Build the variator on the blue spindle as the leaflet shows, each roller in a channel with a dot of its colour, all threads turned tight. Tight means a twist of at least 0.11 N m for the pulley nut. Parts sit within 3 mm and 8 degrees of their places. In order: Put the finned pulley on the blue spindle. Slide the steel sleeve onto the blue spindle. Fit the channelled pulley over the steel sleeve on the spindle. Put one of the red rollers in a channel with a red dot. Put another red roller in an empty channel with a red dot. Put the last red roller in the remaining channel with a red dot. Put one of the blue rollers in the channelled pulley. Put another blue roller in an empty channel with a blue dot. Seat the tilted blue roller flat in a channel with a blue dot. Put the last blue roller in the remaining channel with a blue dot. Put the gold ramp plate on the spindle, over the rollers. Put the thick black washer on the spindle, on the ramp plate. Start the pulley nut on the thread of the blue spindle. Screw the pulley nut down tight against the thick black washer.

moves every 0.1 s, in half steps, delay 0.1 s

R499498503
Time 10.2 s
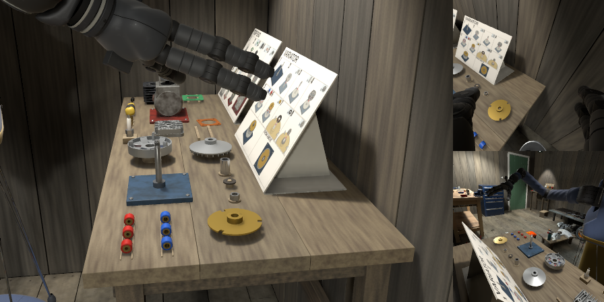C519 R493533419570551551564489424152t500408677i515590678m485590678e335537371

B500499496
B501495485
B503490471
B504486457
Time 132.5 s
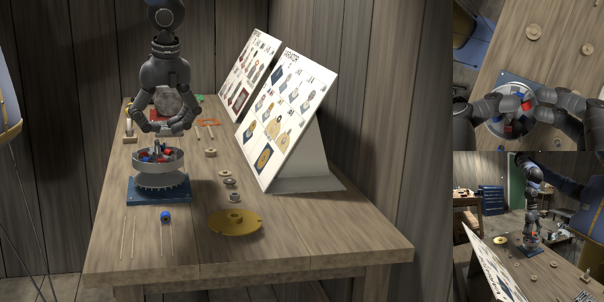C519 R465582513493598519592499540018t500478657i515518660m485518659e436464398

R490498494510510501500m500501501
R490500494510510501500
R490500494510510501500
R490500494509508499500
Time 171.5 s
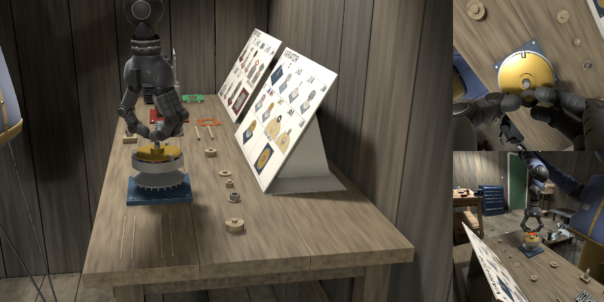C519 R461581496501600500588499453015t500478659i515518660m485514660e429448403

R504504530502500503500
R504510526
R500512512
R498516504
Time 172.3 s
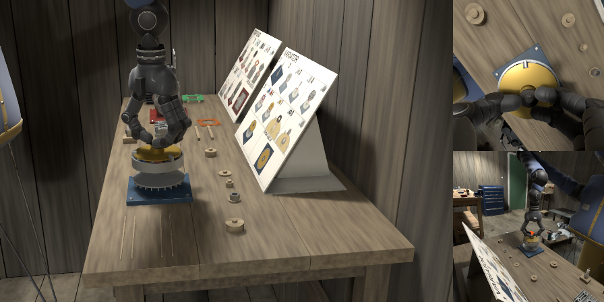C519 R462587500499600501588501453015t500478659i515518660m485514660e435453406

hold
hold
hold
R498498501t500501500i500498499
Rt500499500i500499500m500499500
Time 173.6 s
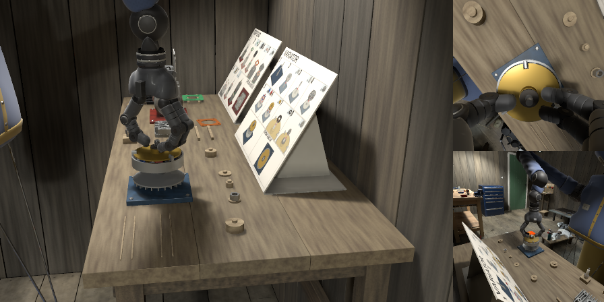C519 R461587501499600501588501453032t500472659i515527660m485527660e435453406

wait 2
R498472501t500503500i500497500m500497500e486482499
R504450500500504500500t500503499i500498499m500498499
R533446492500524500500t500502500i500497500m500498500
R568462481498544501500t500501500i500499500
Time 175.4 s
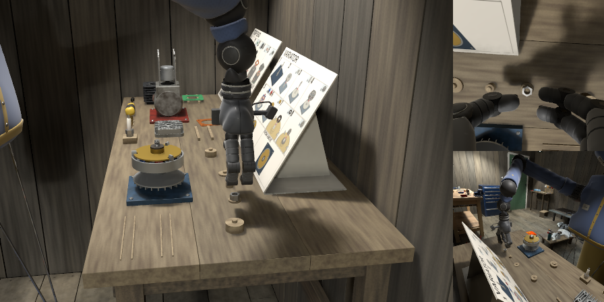C519 R504604487499600500513500401026t500475659i515523660m485523660e446472408

hold
hold
R497516507499498498500
R496534509499496498500
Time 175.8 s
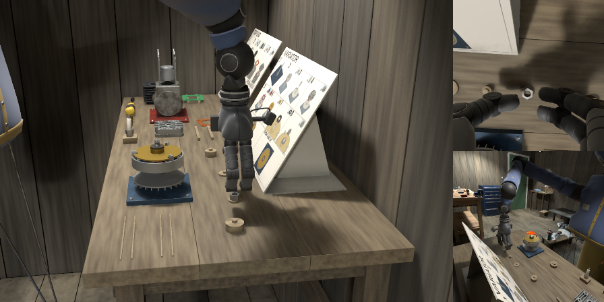C519 R504604487500600500513500401026t500475659i515523660m485523660e446472408

R495540508
R498530504e510518506
R497516502
hold
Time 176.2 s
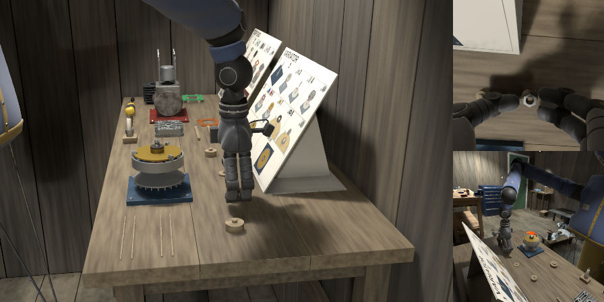C519 R504612488500600500514500401026t500475659i515523660m485523660e448476410

hold
Rt500504500i500496500m500496500
Ri500495500m500495500
Rt500504500i500495500m500495500
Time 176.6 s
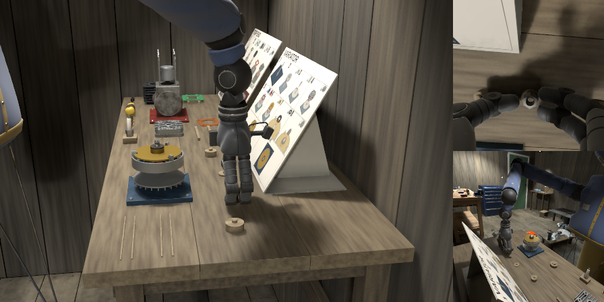C519 R504612488501600500514500401022t500477659i515522660m485522660e448476409

Rt500503500i500495500m500495500
Rt500503500i500495500m500495500
Rt500503500i500495500m500495500
Rt500504500i500495500m500495500
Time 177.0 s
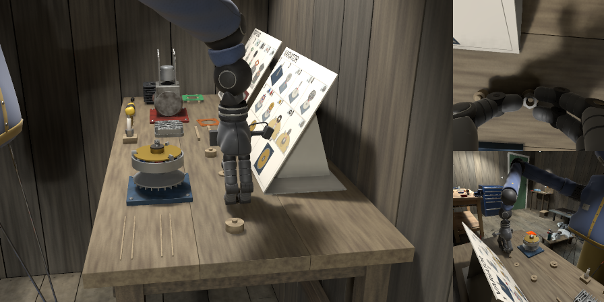C519 R504612488501600500514500401012t500481659i515516660m485516660e448476409

Rt500499500i500498500m500495500
Ri500501500m500495500
Rm500494500
Rt500502499i500499499m500499499
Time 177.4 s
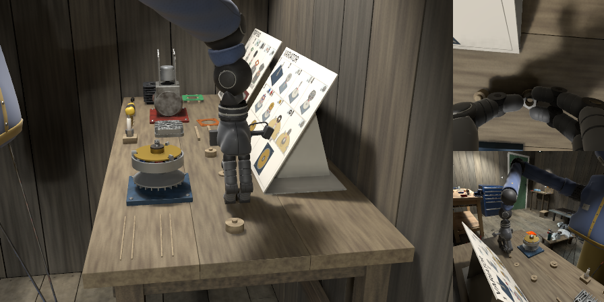C519 R504612488501600500514500401010t500480659i515514660m485511661e448476409

Rt500504498i500497499m500499498
Rt500505498i500496499m500499498
hold
Rm500497499
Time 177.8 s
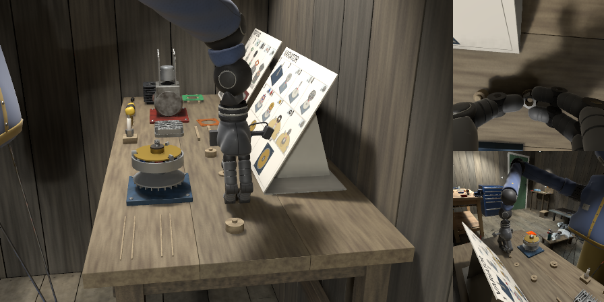C519 R504612488501600500514500401008t500482658i515513660m485511660e448476409

hold
hold
R499478503i500497498
R499454503
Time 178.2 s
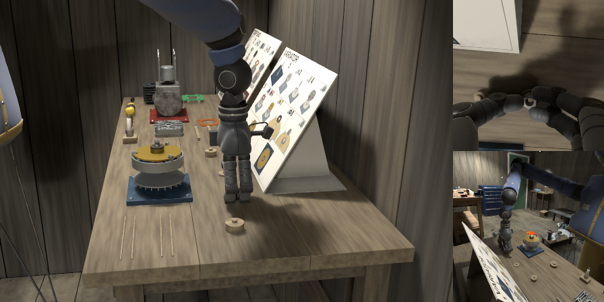C519 R504612488500600500514500401007t500482658i515513660m485511660e448475409

R498426501
R497410502
R493400504500496500500
R485398506498490501500t500504498i500496498m500497498e471442499
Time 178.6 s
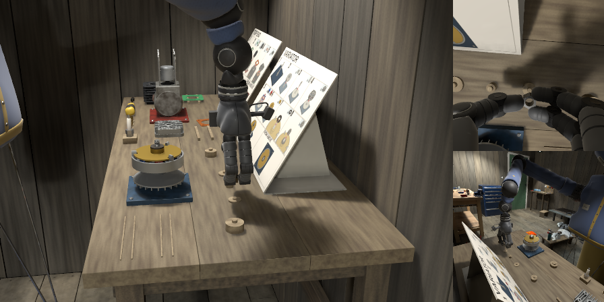C519 R503597488501600500514500401007t500482658i515513660m485511660e443466408

R461410509498472501500e466440497
R437426515498454501500t500505498m500496498e463444492
R417452517498440501500e466456486
R407472520499432503500i500495498e471466487
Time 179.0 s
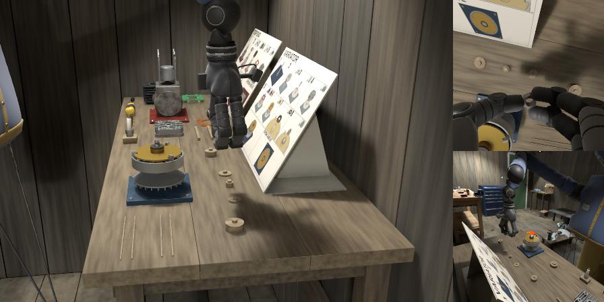C519 R494580490501600500538499407007t500483658i515513660m485511660e435453406

R402490524499426503500e476474487
R402496524499426503500e479480489
R404498522498428501500e482484490
R409500519498434501500e483486491
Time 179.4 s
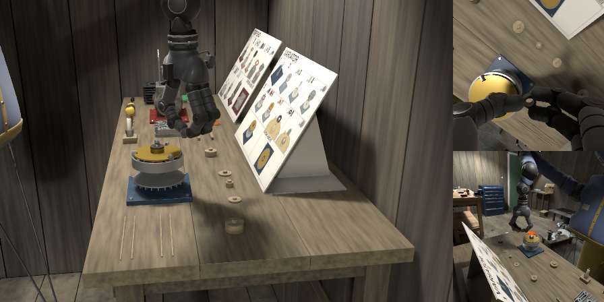C519 R474578494501600500579499439007t500483658i515513660m485511660e430448404

R428506515499448503500e491494493
R453512512501466502500e499504494
R479510508501482502500
Rt500503499i500496498m500497498
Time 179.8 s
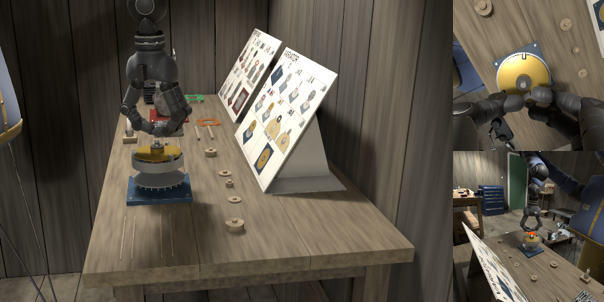C519 R462579497501600500595499468007t500483658i515513660m485511660e429446404

hold
hold
R497502518500500493500
R498506532501500486500t500503499
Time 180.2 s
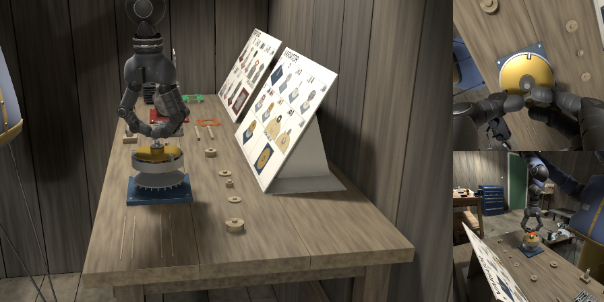C519 R461580497501600500595499469007t500483658i515513660m485511660e429446405

R498512527500500488500
R498514513
R499516503
R498512501
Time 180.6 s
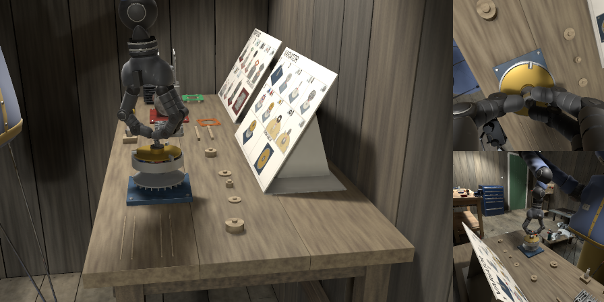C519 R462583501507600500595493469007t500482659i515513660m485511660e432448407

R497506502
hold
R497498502
Ri500495497
R497498502501508497500t500504498i500494496m500496498
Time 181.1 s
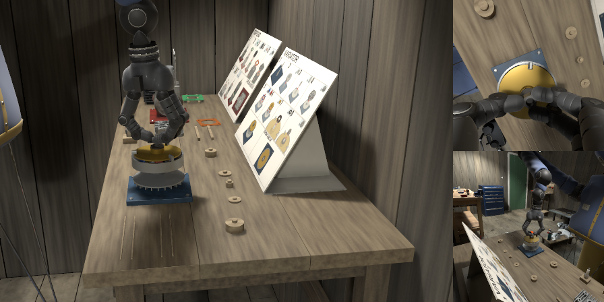C519 R462584501507600500595493469007t500483659i515513660m485511660e433449407

R498498504502540499500t500505498i500493496e503500505
R498496504500574500500m500495498
R498496504500592500500
R498496504500598500500t500506498i500493496e514508515
